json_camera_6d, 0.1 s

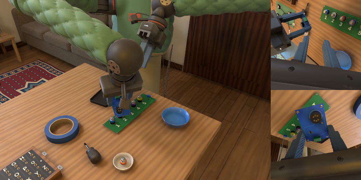R -53 32 683, -14 52 84, -94 21 -28, 49. L 19 -92 721, -37 93 1, 45 17 88, 30. Camera 556, -1 -81 -58
{"right": {"position": [-0.053, 0.032, 0.683], "rotation": [0.320, 0.827, -0.462, -0.937, 0.205, -0.282], "gripper": 0.049}, "left": {"position": [0.019, -0.092, 0.721], "rotation": [-0.812, -0.331, 0.480, 0.448, 0.173, 0.877], "gripper": 0.030}}

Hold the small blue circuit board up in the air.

{"right": {"position": [-0.058, 0.023, 0.687], "rotation": [0.180, 0.873, -0.453, -0.980, 0.121, -0.157], "gripper": 0.039}, "left": {"position": [-0.002, -0.083, 0.722], "rotation": [-0.860, -0.289, 0.420, 0.371, 0.211, 0.905], "gripper": 0.030}}
